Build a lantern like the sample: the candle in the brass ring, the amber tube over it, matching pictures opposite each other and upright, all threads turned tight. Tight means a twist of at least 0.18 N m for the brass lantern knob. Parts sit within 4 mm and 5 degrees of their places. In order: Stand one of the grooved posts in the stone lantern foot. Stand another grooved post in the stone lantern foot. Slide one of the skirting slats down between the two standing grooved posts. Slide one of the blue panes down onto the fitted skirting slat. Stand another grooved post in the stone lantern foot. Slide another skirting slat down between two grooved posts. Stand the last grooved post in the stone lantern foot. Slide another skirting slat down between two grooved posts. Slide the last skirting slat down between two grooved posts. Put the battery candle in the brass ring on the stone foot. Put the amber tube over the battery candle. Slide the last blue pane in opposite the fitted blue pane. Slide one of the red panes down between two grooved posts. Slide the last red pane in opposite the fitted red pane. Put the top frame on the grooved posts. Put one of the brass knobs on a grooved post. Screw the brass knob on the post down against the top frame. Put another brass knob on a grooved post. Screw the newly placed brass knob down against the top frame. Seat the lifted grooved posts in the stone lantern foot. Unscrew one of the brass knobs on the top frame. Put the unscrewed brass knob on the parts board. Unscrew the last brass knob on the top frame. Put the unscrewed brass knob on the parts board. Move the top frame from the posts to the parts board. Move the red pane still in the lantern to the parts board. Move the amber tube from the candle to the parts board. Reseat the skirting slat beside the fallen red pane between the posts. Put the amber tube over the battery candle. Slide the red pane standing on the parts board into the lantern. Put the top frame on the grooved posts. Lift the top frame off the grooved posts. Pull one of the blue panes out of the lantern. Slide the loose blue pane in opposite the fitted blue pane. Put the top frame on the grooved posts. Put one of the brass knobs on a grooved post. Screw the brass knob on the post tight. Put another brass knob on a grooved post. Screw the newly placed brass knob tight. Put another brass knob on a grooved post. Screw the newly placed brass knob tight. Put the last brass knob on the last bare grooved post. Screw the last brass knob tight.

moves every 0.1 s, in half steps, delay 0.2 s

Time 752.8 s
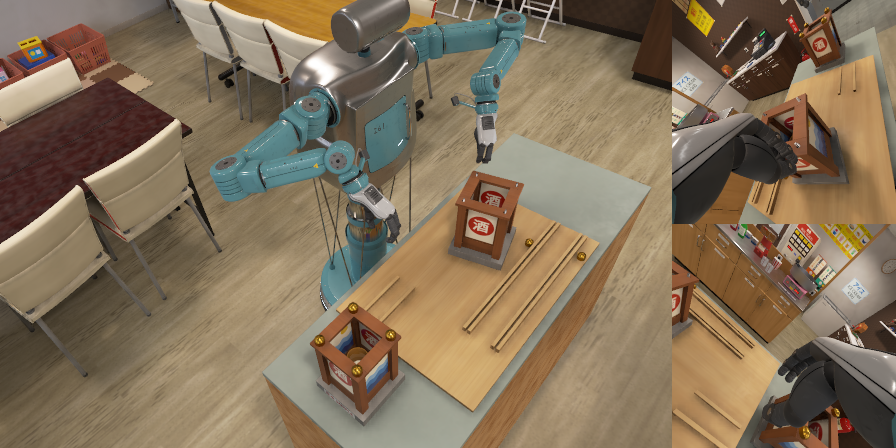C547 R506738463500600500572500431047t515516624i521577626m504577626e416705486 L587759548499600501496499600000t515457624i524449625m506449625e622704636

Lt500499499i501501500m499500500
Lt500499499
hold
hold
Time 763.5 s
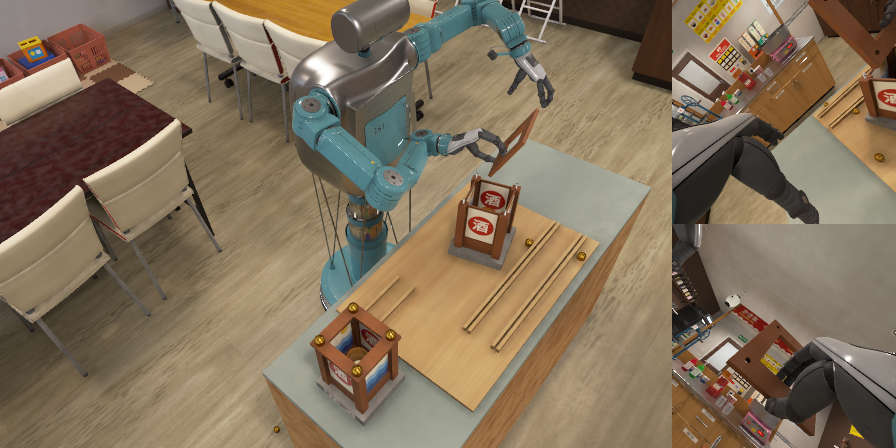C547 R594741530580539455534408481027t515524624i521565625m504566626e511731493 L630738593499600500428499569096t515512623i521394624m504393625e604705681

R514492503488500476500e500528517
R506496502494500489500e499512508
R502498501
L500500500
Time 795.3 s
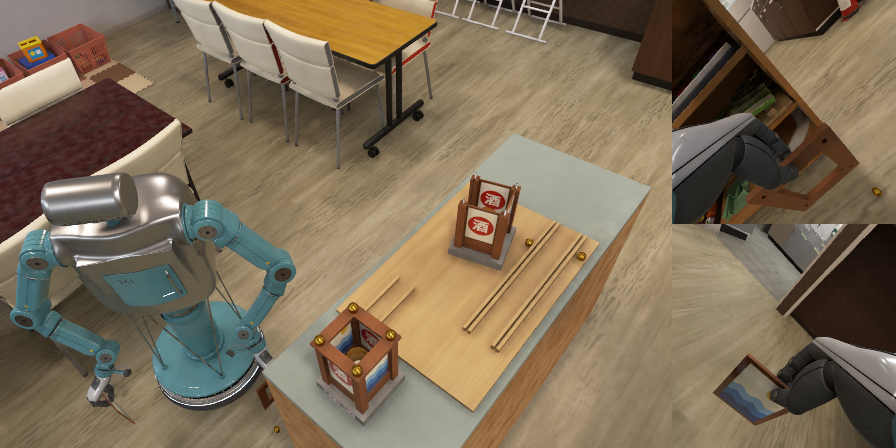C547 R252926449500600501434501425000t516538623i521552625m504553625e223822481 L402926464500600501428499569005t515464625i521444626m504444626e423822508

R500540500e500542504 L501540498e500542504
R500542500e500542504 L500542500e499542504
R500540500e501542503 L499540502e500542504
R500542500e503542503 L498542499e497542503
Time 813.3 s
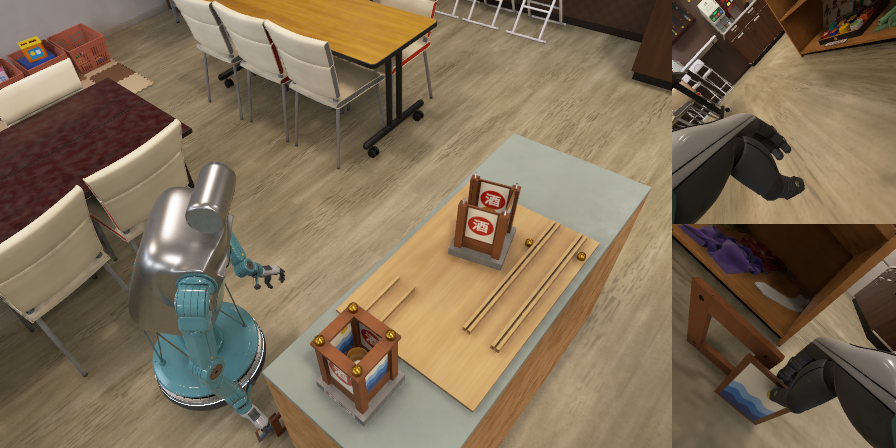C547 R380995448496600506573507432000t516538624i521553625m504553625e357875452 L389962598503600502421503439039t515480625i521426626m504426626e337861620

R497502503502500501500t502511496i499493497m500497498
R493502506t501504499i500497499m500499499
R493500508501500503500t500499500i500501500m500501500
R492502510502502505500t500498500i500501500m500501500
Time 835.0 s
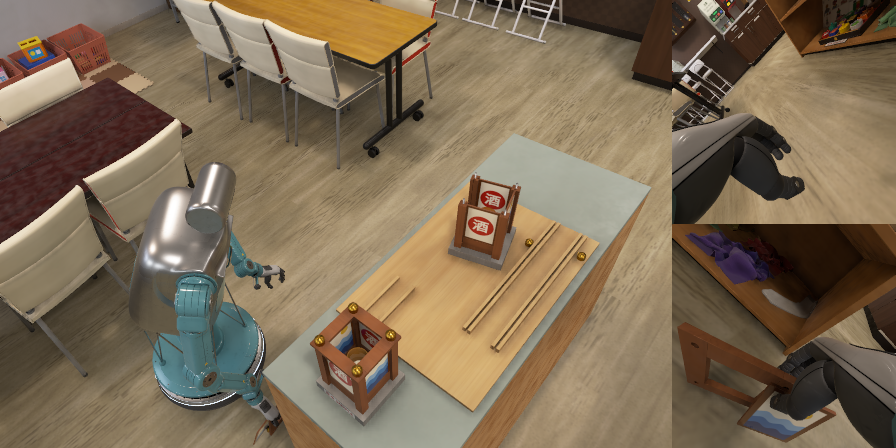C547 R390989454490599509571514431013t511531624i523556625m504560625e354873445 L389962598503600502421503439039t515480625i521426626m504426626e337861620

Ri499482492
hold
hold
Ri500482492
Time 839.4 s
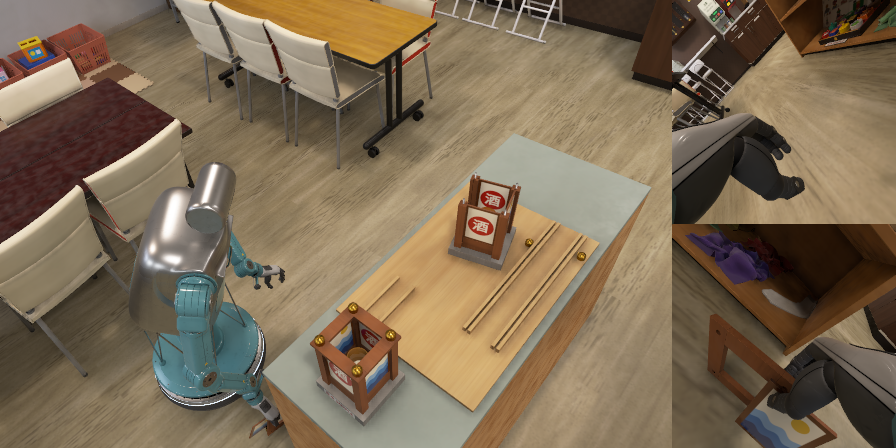C547 R390989454490599509571514431013t515530624i519557625m504557623e354873445 L389962598503600502421503439039t515480625i521426626m504426626e337861620

hold
Ri501482492
Rt502528489i503484494
Ri502483493
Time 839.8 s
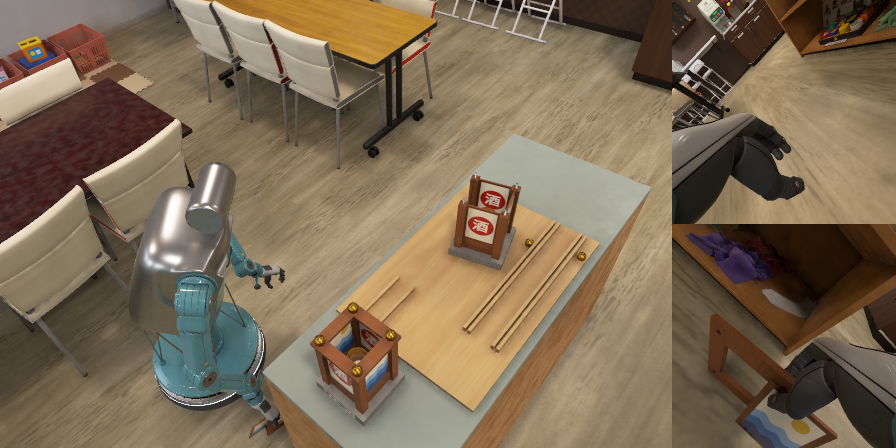C547 R390989454490599509571514431012t515530624i516557624m504556623e354873445 L389962598503600502421503439039t515480625i521426626m504426626e337861620

Ri499482492
Ri500482492
Ri501483493
Ri502483493m501492496
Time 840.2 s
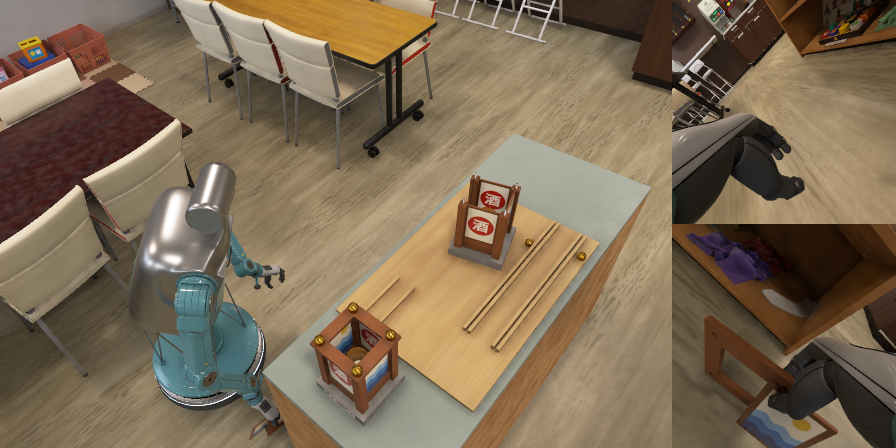C547 R390989454490599509571514431013t514530624i518557625m504557624e354873445 L389962598503600502421503439039t515480625i521426626m504426626e337861620

Ri501482492
hold
Ri499482492
Rt504528490i497482492
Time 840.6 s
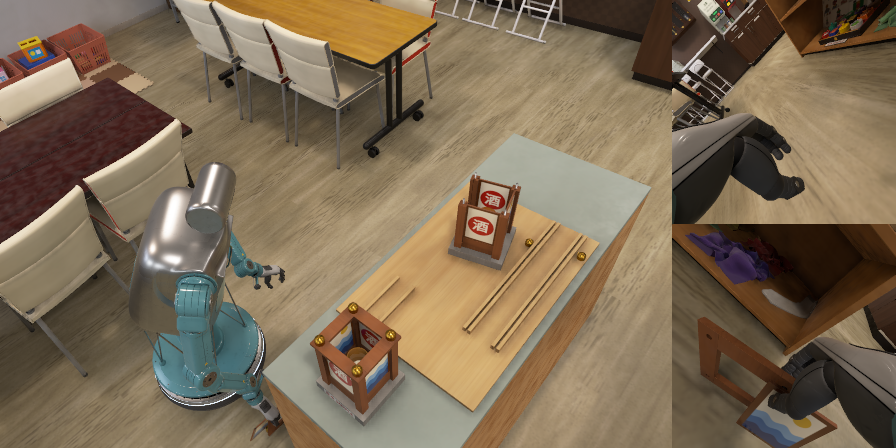C547 R390989454490599509571514431013t514530624i522557625m505558624e354873445 L389962598503600502421503439039t515480625i521426626m504426626e337861620

hold
Rt505528489
hold
Rt506529489
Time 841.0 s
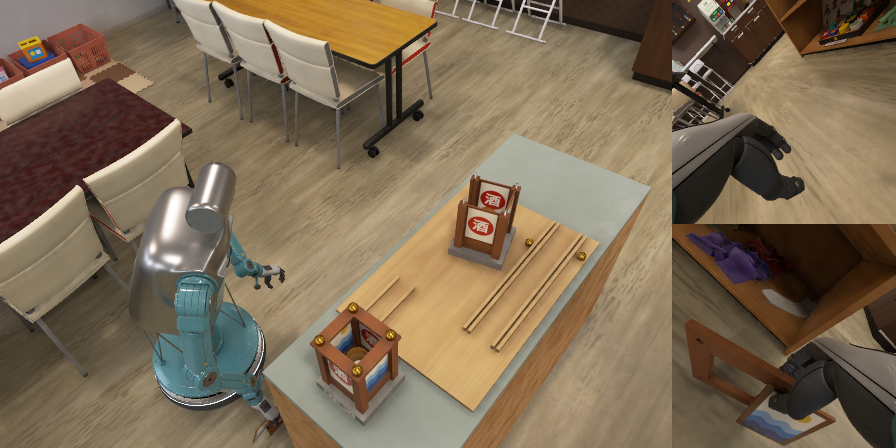C547 R390989454490599509571514431013t513529624i523555625m505558624e354873445 L389962598503600502421503439039t515480625i521426626m504426626e337861620

hold
Rt506529489
Rt506529489
hold
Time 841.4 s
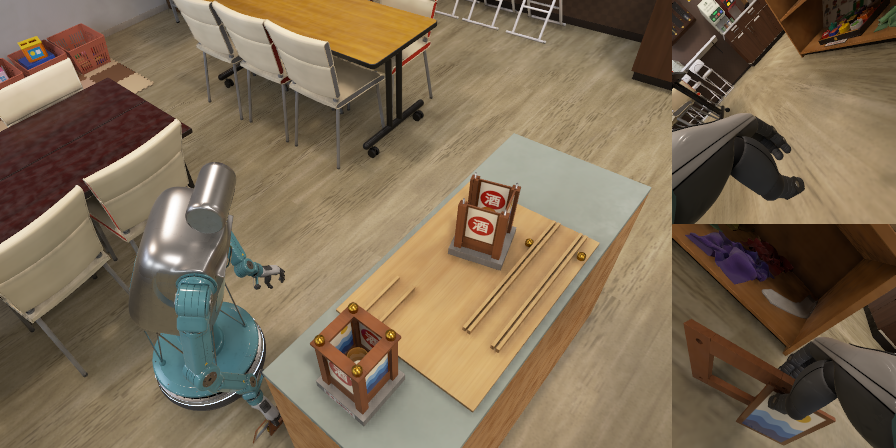C547 R390989454490599509571514431013t513529624i523555625m505558624e354873445 L389962598503600502421503439039t515480625i521426626m504426626e337861620

Rt506529489
Rt506529489
hold
Rt506529489
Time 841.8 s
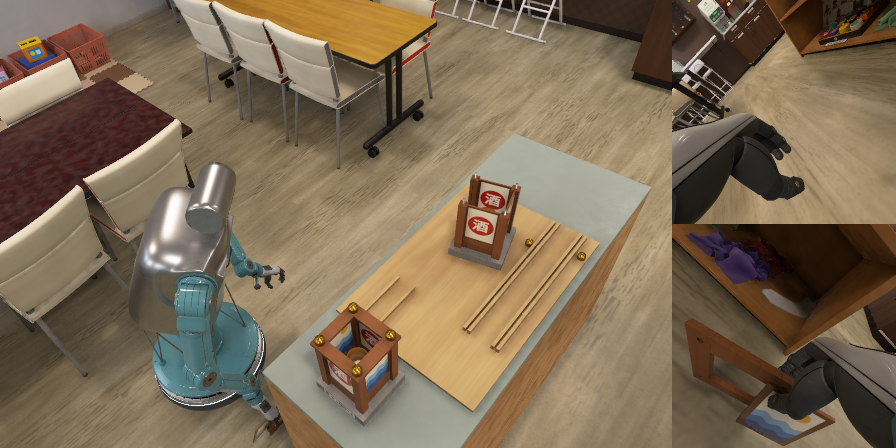C547 R390989454490599509571514431013t514529624i523555625m505558624e354873445 L389962598503600502421503439039t515480625i521426626m504426626e337861620

Ri496482492
Rt506529489
Ri498483492
Ri503485494
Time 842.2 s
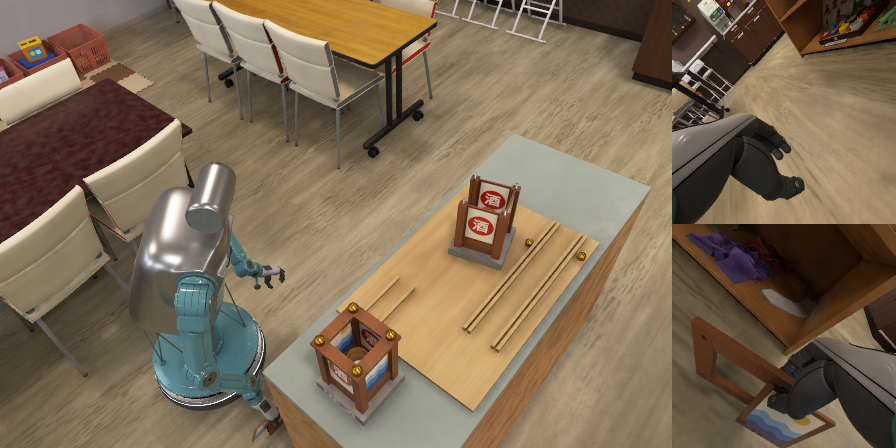C547 R390989454490599509571514431013t515529625i519557625m505557623e354873445 L389962598503600502421503439039t515480625i521426626m504426626e337861620

Rt503529489m500494497
Ri502483493
Ri500482492
Rt502529489i499481492
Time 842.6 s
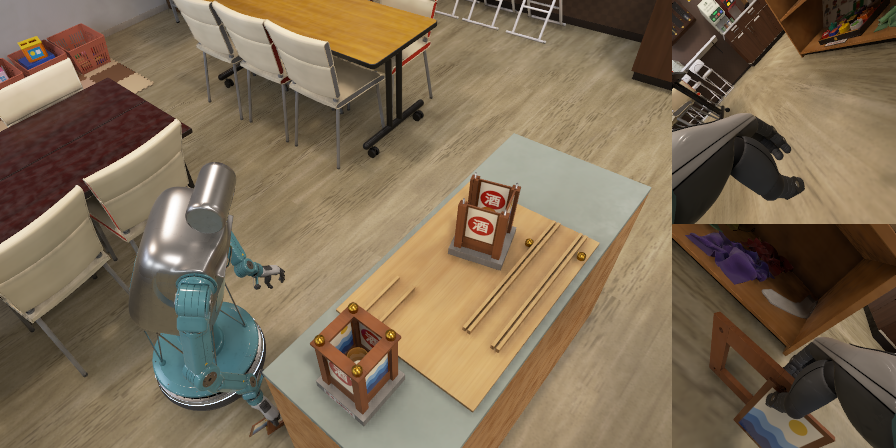C547 R390989454490599509571514431012t517530625i520557625m505556623e354873445 L389962598503600502421503439039t515480625i521426626m504426626e337861620

Rt502529489
Rt501529489i502483493
Ri504484493
Ri503483493
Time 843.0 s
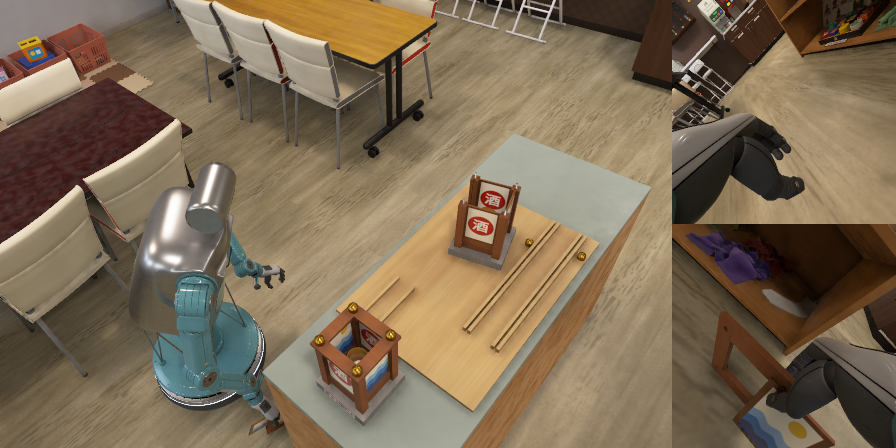C547 R390989454490599509571514431012t517530625i516557625m505556623e354873445 L389962598503600502421503439039t515480625i521426626m504426626e337861620

Rt501528489i499481491
hold
Ri500482492
Rt502528489i504484493
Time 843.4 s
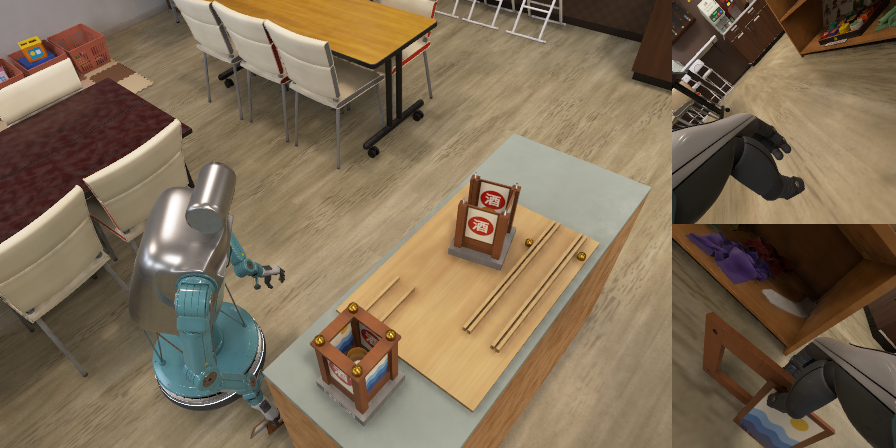C547 R390989454490599509571514431012t515530624i518557625m505557623e354873445 L389962598503600502421503439039t515480625i521426626m504426626e337861620

Ri504483493
Ri501482492
Ri499482492
hold
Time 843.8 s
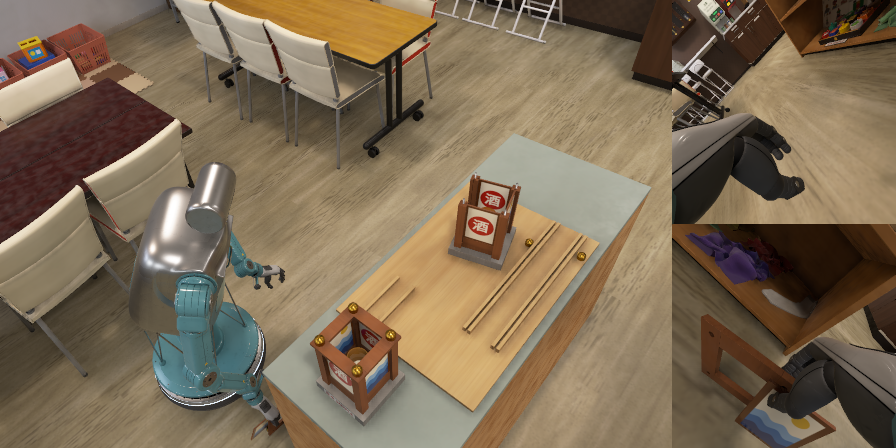C547 R390989454490599509571514431013t515530624i521557625m505558624e354873445 L389962598503600502421503439039t515480625i521426626m504426626e337861620

hold
hold
hold
hold
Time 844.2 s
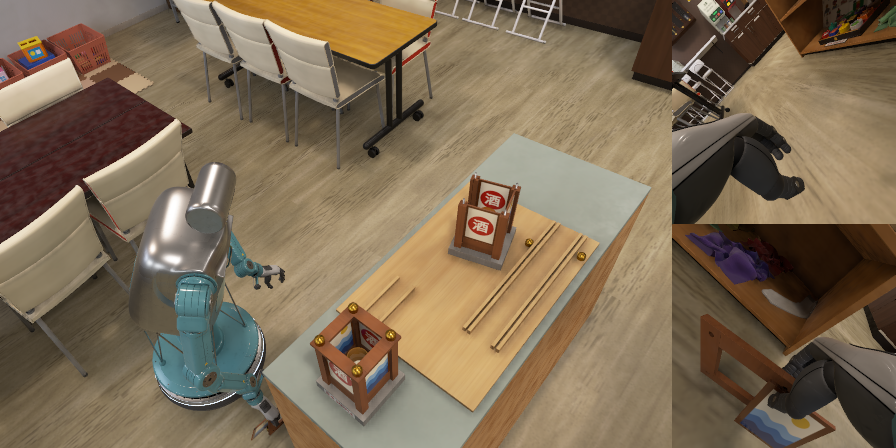C547 R390989454490599509571514431013t514530624i520557625m505558624e354873445 L389962598503600502421503439039t515480625i521426626m504426626e337861620

hold
hold
hold
hold
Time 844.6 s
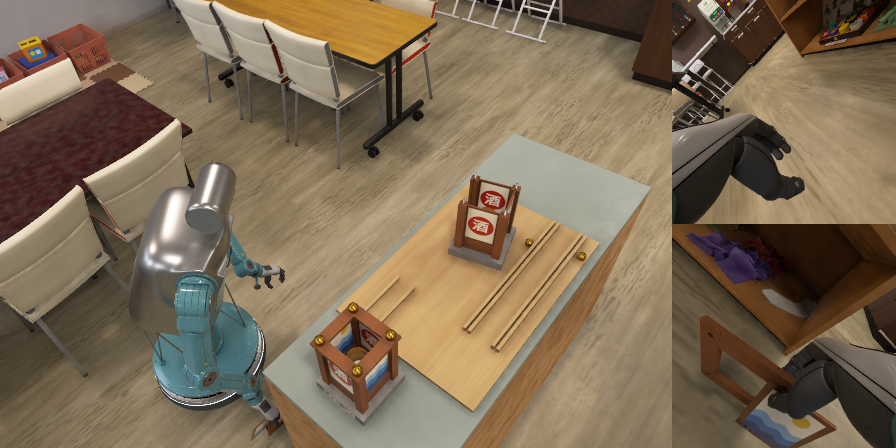C547 R390989454490599509571514431013t514530624i520557625m505558624e354873445 L389962598503600502421503439039t515480625i521426626m504426626e337861620

hold
hold
hold
R500508500
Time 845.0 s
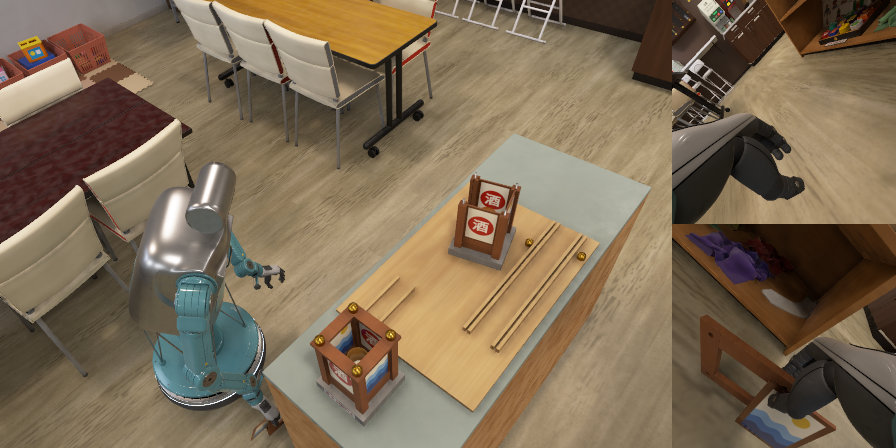C547 R390989454490599509571514431013t514530624i520557625m505558624e354873445 L389962598503600502421503439039t515480625i521426626m504426626e337861620

R500516500
R502520501
R500520500
R500518500m500491496
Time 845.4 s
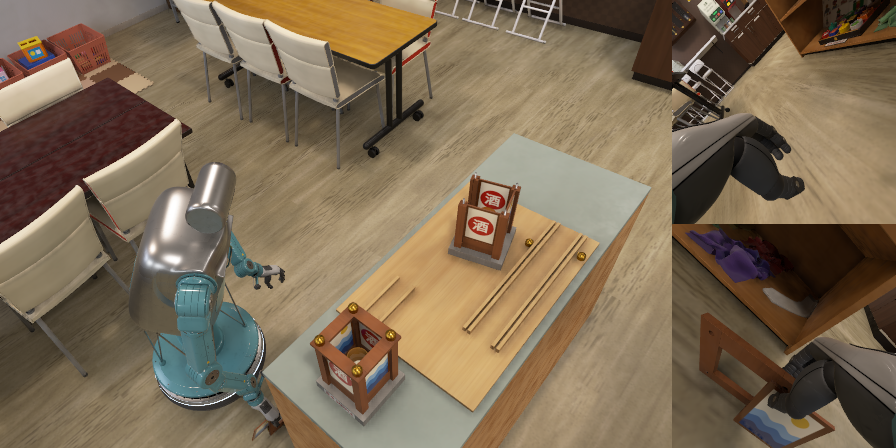C547 R390991454490599509571514431013t514530624i520557625m505558624e355874447 L389962598503600502421503439039t515480625i521426626m504426626e337861620

R498514499
R500512500
R500508500
R502504501
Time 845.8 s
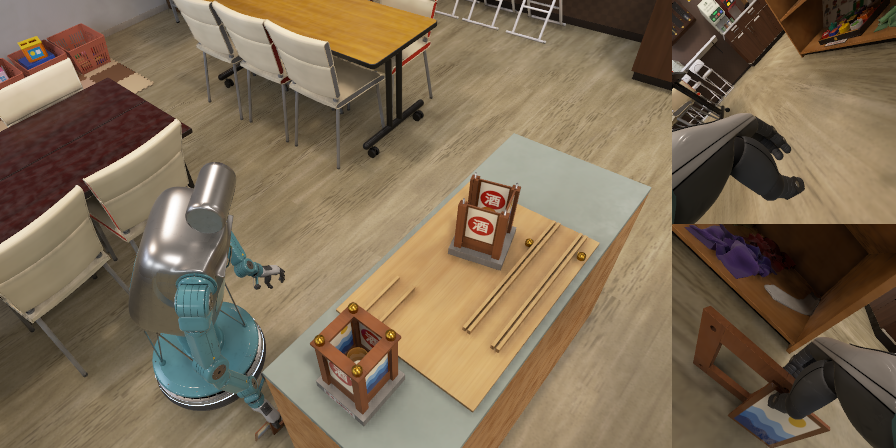C547 R389995454490599509571514431013t514530624i520557625m505558624e360875452 L389962598503600502421503439039t515480625i521426626m504426626e337861620

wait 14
Ri500483493
hold
Rm500491495
hold
hold
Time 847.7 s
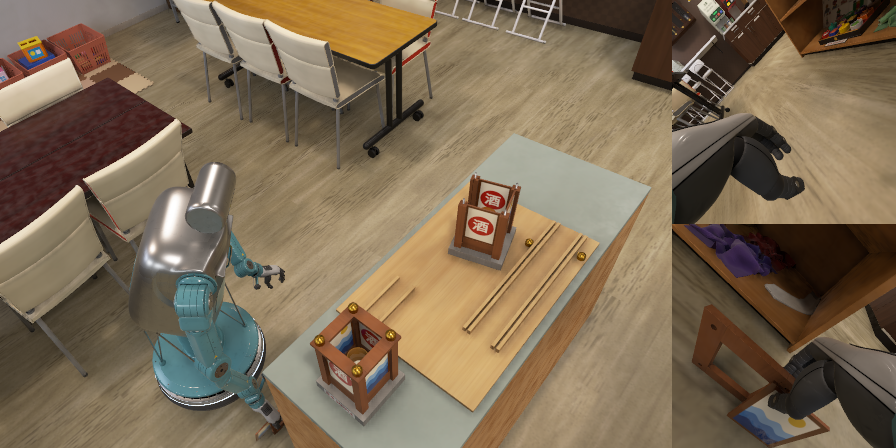C547 R390996454490599509571514431013t514530624i520557625m505558624e362876454 L389962598503600502421503439039t515480625i521426626m504426626e337861620

hold
hold
hold
hold
hold
hold
hold
hold
hold
hold
hold
Rt504528490
hold
hold
Rt504528489
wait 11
Rt505528489
hold
hold
hold
hold
hold
hold
Rt504526491i500485494m500492496
Rt502512497i500493498m500496499
Rt500499500i500501500m500501500
Rt500499500
Rt500499500i500502500m500502500
Rt500499500i500502500m500502500
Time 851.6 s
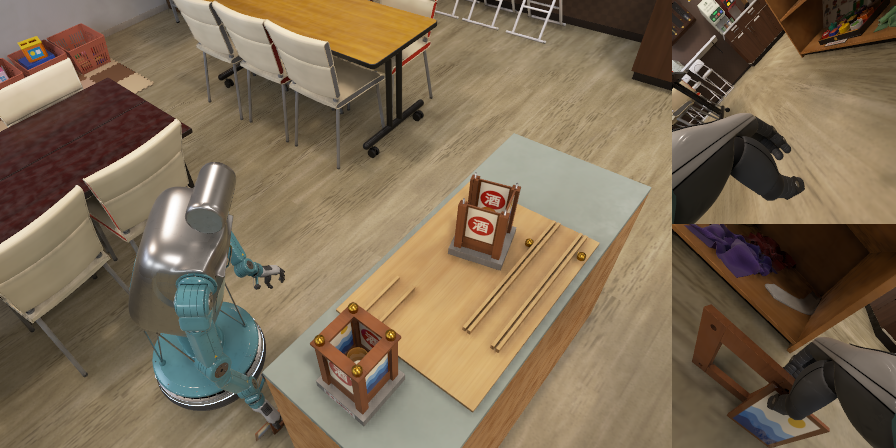C547 R390996454490599509571514431016t514528625i520558625m505558624e362876454 L389962598503600502421503439039t515480625i521426626m504426626e337861620

Rt500497500i500504500m500504500
Rt501495500i500509500m500508501
Rt501497499i501508500
Rt501500499m499505501
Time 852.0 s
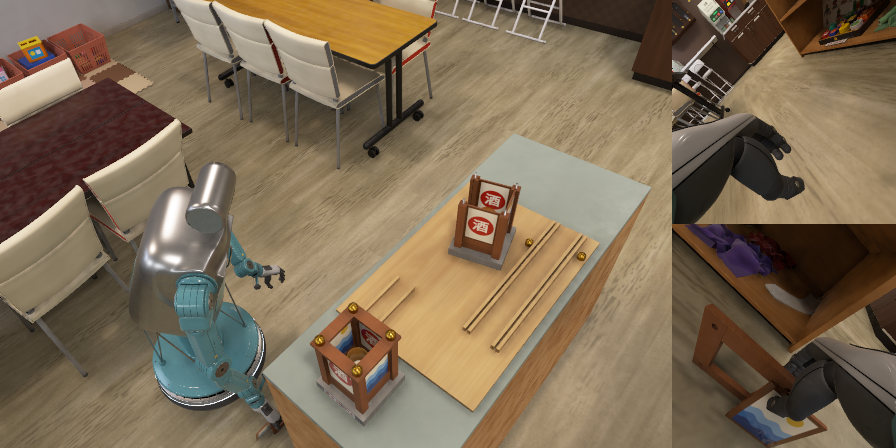C547 R390996454490599509571514431021t514526625i520561625m505562624e362876454 L389962598503600502421503439039t515480625i521426626m504426626e337861620

Rt501501500
R497502501m499501500
R495502502
R494502504m500501500
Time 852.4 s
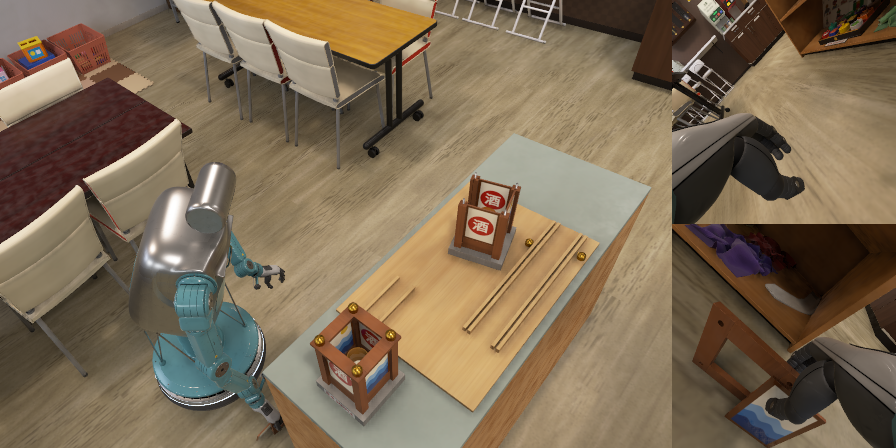C547 R390996454490599509571514431029t515524624i521568625m504568625e362876454 L389962598503600502421503439039t515480625i521426626m504426626e337861620

R493502502
R493504502
R493504502
R492502503
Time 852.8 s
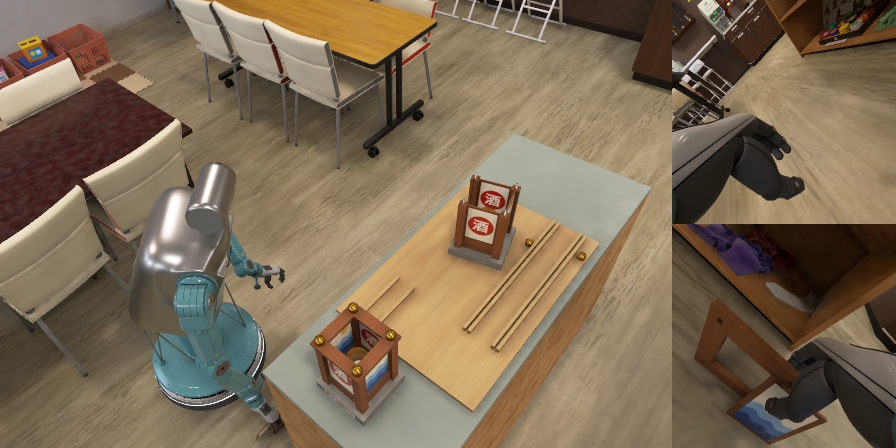C547 R388996454490599509571514431030t515524625i521568625m504569625e362876455 L389962598503600502421503439039t515480625i521426626m504426626e337861620

R493502502
R495502502
hold
hold
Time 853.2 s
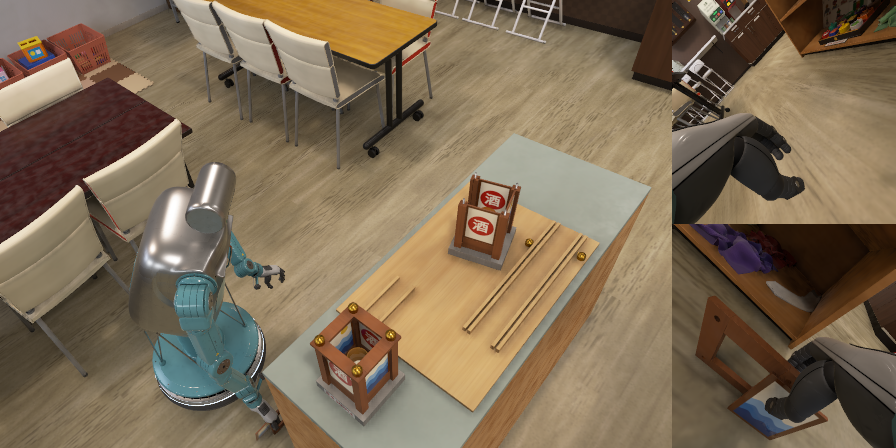C547 R387997455490599509571514431030t515524625i521568625m504569625e362876457 L389962598503600502421503439039t515480625i521426626m504426626e337861620

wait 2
Rt500505500i500497500m500497500
R501500503t500506500i500496500m500496500
Rm500496500
Rt500505500i500496500m500496500
Rt500504500i500496500m500496500
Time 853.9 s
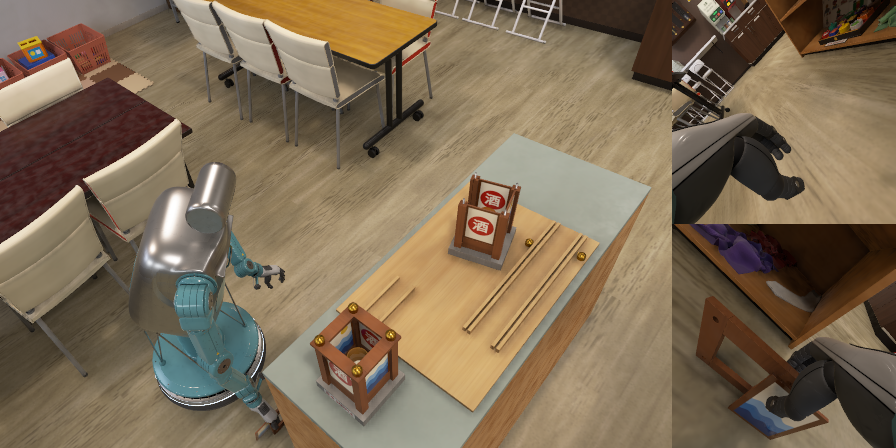C547 R387997455490599509571514431024t515528625i521566625m504567625e363876457 L389962598503600502421503439039t515480625i521426626m504426626e337861620

Rt500505500i500496500m500496500
Rt500503499i500499500m500500499
Rt501511496i500495498m500498499
Rt502520493i500489496m500495498
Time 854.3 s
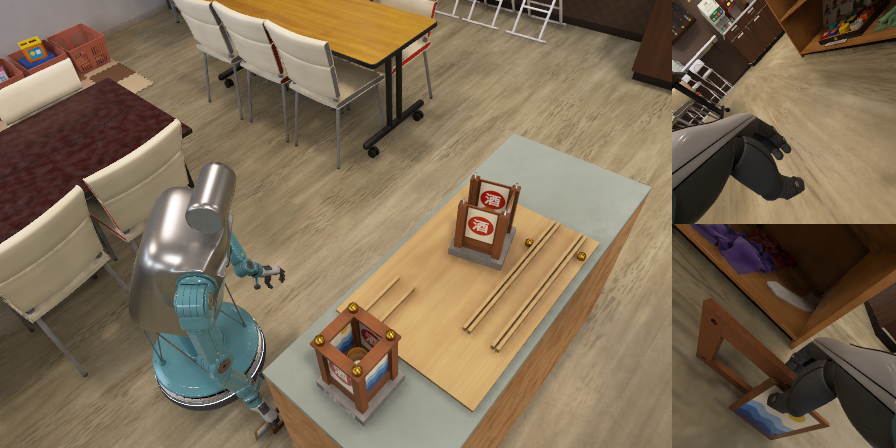C547 R387997455490599509571514431017t515531625i521563625m504563625e363876458 L389962598503600502421503439039t515480625i521426626m504426626e337861620

Rt502525490i500484494m500492497
hold
Ri499484494m501491497
hold
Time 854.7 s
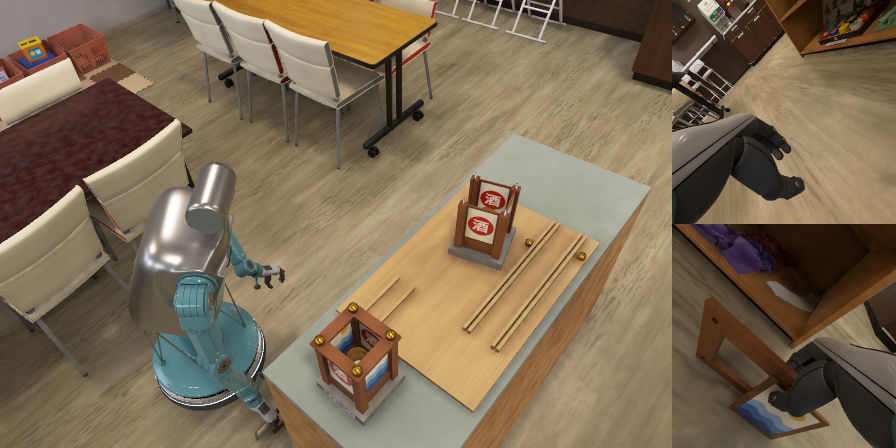C547 R387997455490599509571514431014t516534624i521562625m504563625e363876458 L389962598503600502421503439039t515480625i521426626m504426626e337861620

Rt502523491
Ri499484494
Rm500491496
hold
hold
hold
Ri499484494
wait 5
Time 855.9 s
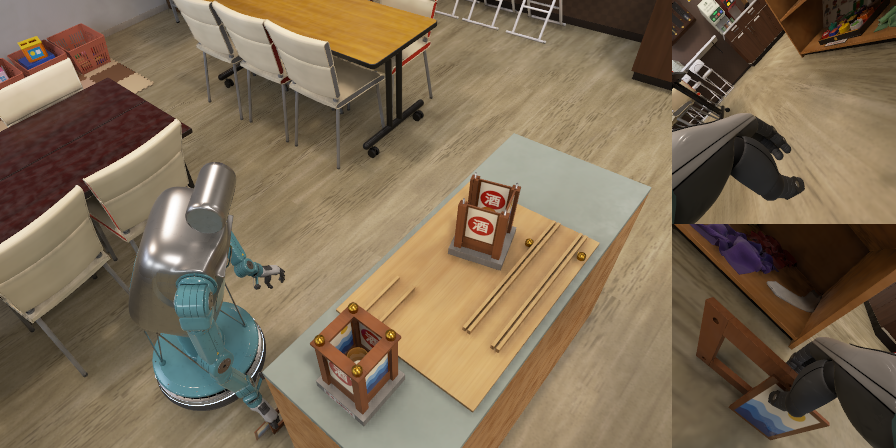C547 R387997455490599509571514431014t515534624i521562625m504563625e363876458 L389962598503600502421503439039t515480625i521426626m504426626e337861620

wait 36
Rt502523491
hold
hold
R498494499i499483494
R498484499
R493472495494500504500
R487462490486500509500
R482454486482498512500e459484456
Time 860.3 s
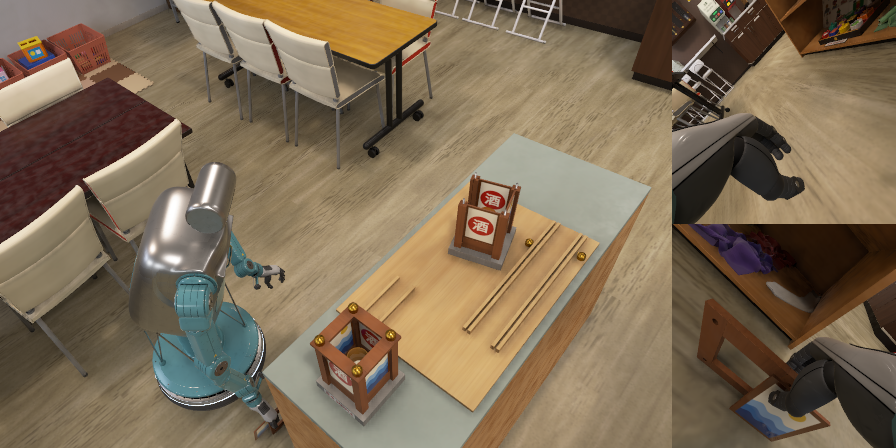C547 R387996455490599509571514431014t515534624i520562625m504562625e360876454 L389962598503600502421503439039t515480625i521426626m504426626e337861620

R480452486482498514500e466484461
R480452486480498513500
R482452486480500513500
R482450486480500513500
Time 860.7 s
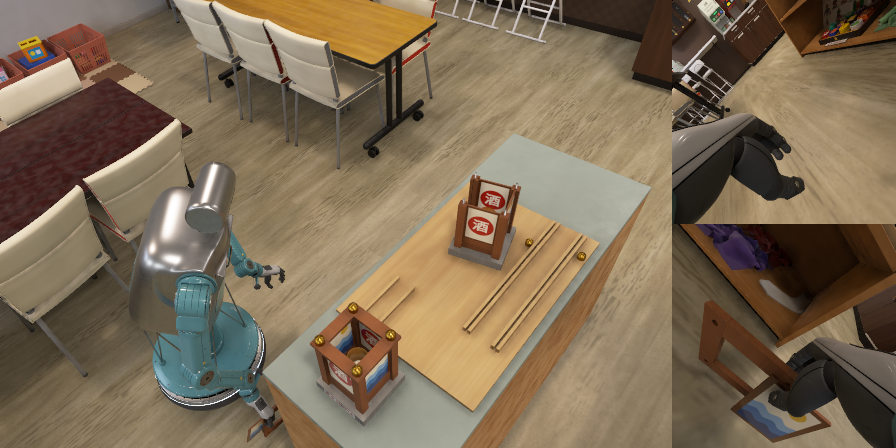C547 R383986452481598497571511430014t515534624i520562625m504562625e351872445 L389962598503600502421503439039t515480625i521426626m504426626e337861620

R480452486479498515500
R479454488482498514500
R483458489482500512500
R488472491488500508500
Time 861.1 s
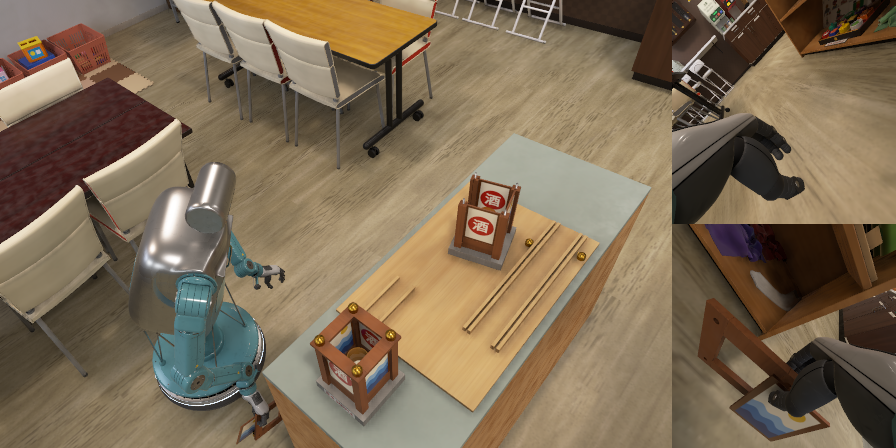C547 R378976449471594482570508429014t515534624i520562625m504562625e345870442 L389962598503600502421503439039t515480625i521426626m504426626e337861620

hold
hold
hold
hold
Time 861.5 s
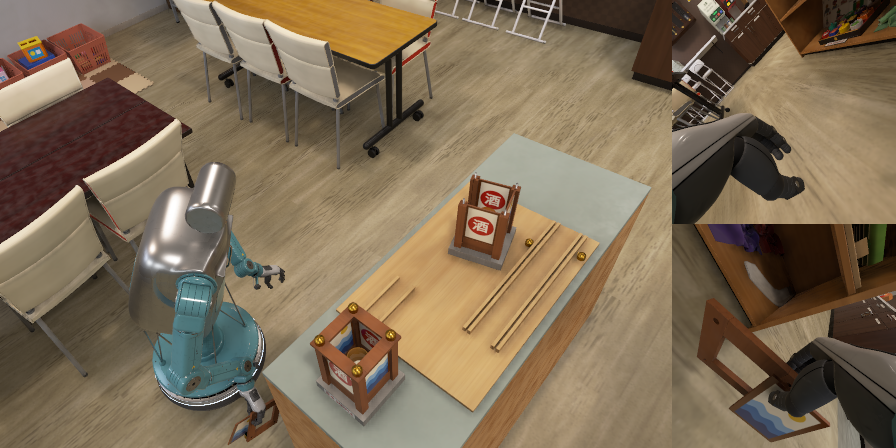C547 R375970447466590475570506429014t516534624i520562625m504562625e343869440 L389962598503600502421503439039t515480625i521426626m504426626e337861620

hold
hold
R502498501 L500498500
R502492501e497494503 L502492501e490494494
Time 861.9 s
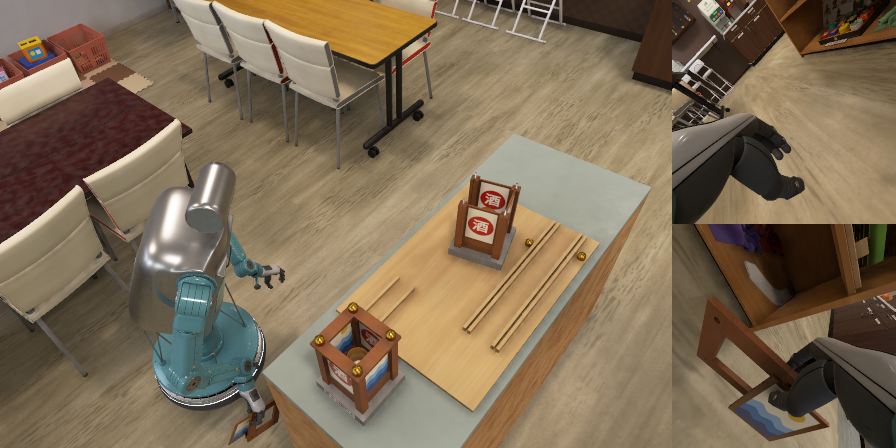C547 R375970447466591475570506429014t515534624i520562625m504562625e343869440 L389962598503600502421503439039t515480625i521426626m504426626e337861620

R503484499e491486507 L502484501e482486486
R502476501e485478511 L501476498e478480485
R500470500e485472511 L501472498e480474486
R502464501499500497500i500483493e485466511 L502464501501500498500e480468486
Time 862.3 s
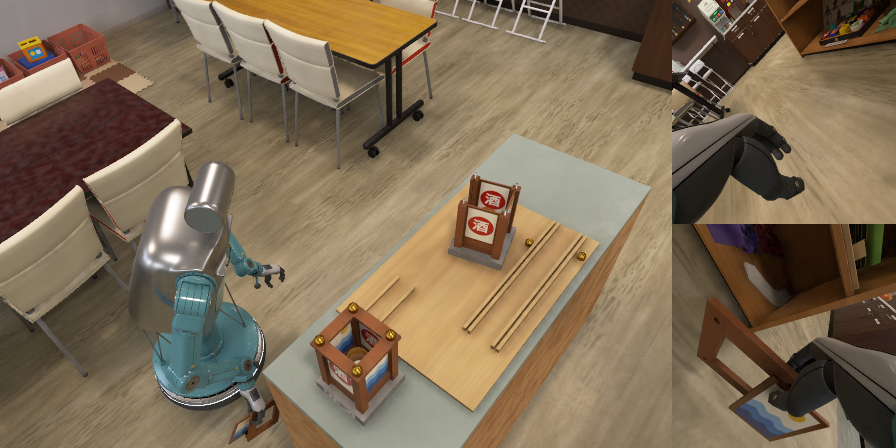C547 R376968447466591475570506429014t515534624i520562625m504562625e342867441 L389960598503600502421503439039t515480625i521426626m504426626e335860619

R500458500e483462511 L500458500e478464485
R500452500e479460509 L500452500e477462489
R502444501e476458506 L500446500e475458492
R502448501e481458505 L500450500e478460491
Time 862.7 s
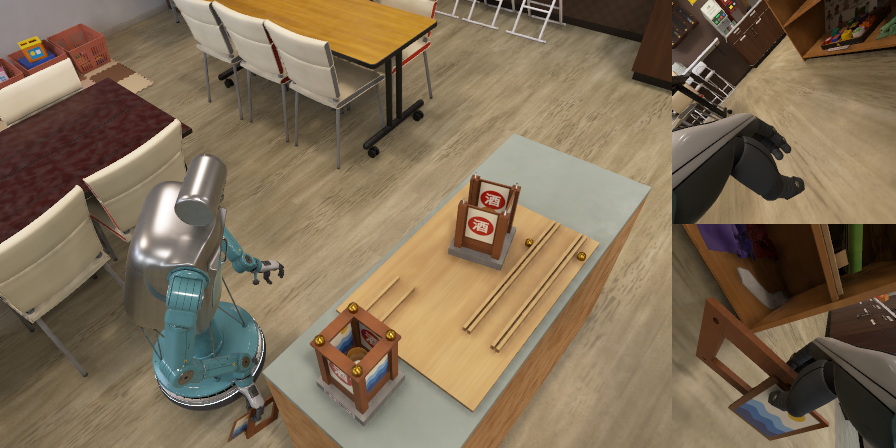C547 R376961447467591474570505429014t515533624i521562625m504562625e339861443 L389953598504600502420504439039t515480625i521426626m504426626e330853616

R502456501e486462508 L500458500e483464489
R500460500e488464508 L502460501e485466490
R500462500e491464507 L500462500e487466490
R500460500e491462507 L500460500e488464491
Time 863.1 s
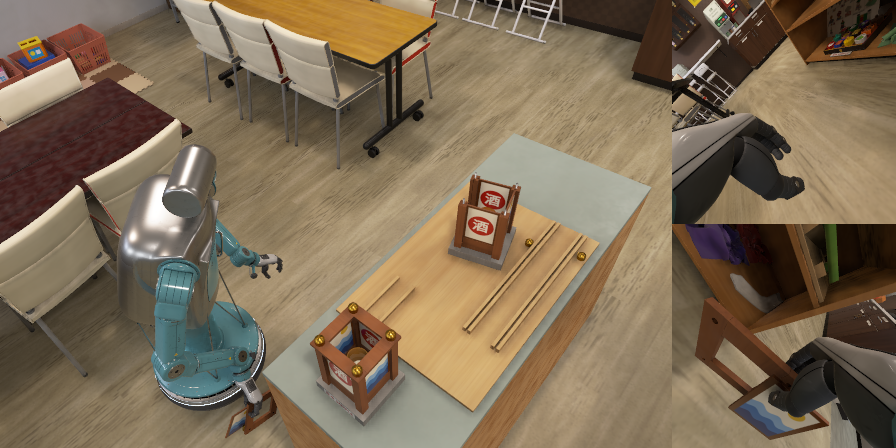C547 R377951447467591474570505429014t515533624i521561625m504562625e335852445 L389943598504600502421504439039t515480625i521426626m504426626e326845614

R500456500e489460506 L500458500e487464490
R500458500t502523491e491462507 L500460500e488464491
R500458500e489462506 L498460499e488464491
R500458500e489462506 L498460499e488464491
